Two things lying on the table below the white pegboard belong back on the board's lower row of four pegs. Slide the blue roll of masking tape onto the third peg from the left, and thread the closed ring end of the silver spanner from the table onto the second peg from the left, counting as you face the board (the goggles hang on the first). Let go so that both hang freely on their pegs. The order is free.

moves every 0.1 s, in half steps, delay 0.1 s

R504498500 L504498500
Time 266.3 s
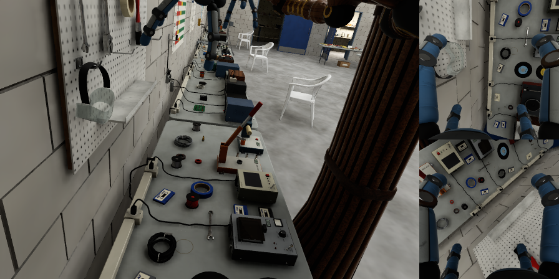C525 R528507592488588453404478485195t500390679i609500679m500609679r391500679e604485694 L486522437475594521571503570195t500610679i610500679m500390679r390500679e589488370

R500508494500504498500
R496522486502508498500
R490542472504514496500
R483564460506520494500
R477582448508522494500e452496479
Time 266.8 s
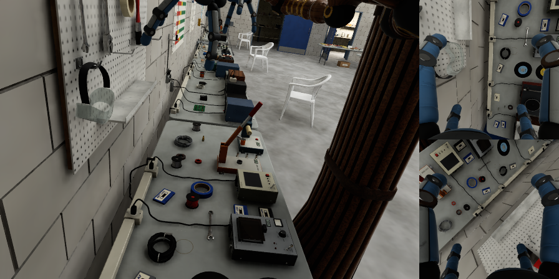C525 R526515587487589456402482493195t500390679i609500679m500609679r391500679e602486693 L486522437475594521571503570195t500610679i610500679m500390679r390500679e589488370

R475596442508524496500e444502473
R475604440508522500500e440514469
R477606442506518504500e440526467
R481608446506514506500e444536467 Le492500504
R483608448504510508500e448544465
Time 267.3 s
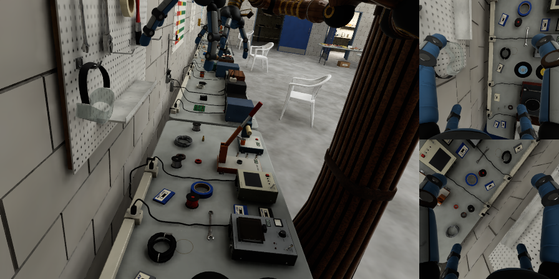C525 R518543571481592466402484511195t500390679i609500679m500609679r391500679e587488685 L486522437475594521571503570195t500610679i610500679m500390679r390500679e589488370

R483610450504506512500e454558467
R483612452504502514500e458564465
R485614454502498514500e468576466
R487614456500494516500e478580468
R491616460500490516500e488584470
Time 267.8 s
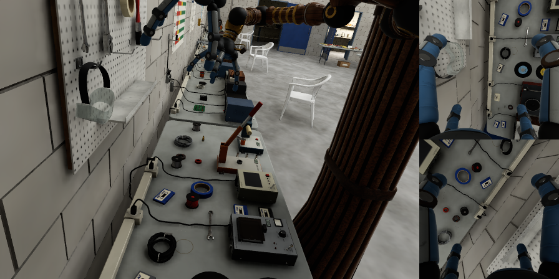C525 R512575557472591469404474512195t500390679i609500679m500609679r391500679e575504676 L486522437475594521571503570195t500610679i610500679m500390679r390500679e589488370

R491616462498488518500e496588470
R493618464498486518500e504586474
R496620466496482518500e510584474
R498620468496480516500e516582474
R500620470496480516500e518580472
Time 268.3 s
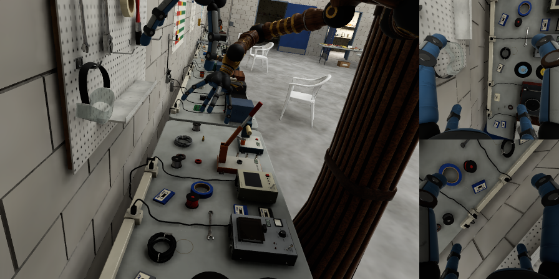C525 R509608546463585463408460499195t500390679i609500679m500609679r391500679e574527668 L486522437475594521571503570195t500610679i610500679m500390679r390500679e589488370

R500620472494480514500e516570472
R502622474494480512500e512564468
R504622474492482512500e509560464
R506622476492482508500e505556460
R506624478492484504500e497550454
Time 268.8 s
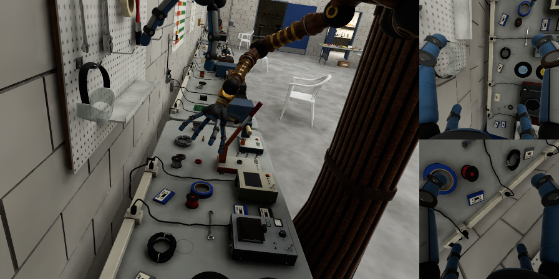C525 R509642537462579451415450485195t500390679i609500679m500609679r391500679e578545660 L486522437475594521571503570195t500610679i610500679m500390679r390500679e589488370

R508624478492490500500e487544446
R508614480492494496500
R508604484492498492500
R508582488492500492500
R506554494494502492500
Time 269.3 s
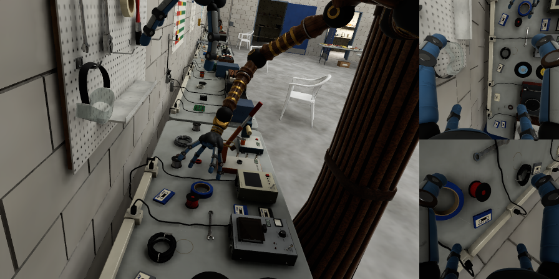C525 R511674530469576443414451483195t500390679i609500679m500609679r391500679e575557645 L486522437475594521571503570195t500610679i610500679m500390679r390500679e589488370

R506528498
hold
R502500502
hold
R502498502
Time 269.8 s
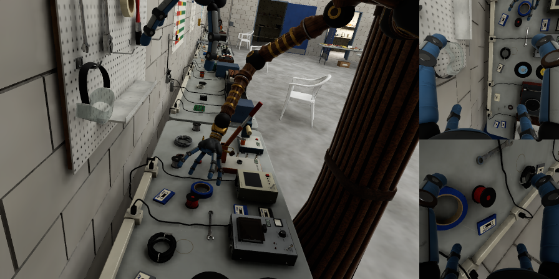C525 R511679529470575441413453484195t500390679i609500679m500609679r391500679e572559640 L486522437475594522571503570195t500610679i610500679m500390679r390500679e589488370

hold
hold
R504498502
R506496504
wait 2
R502500500
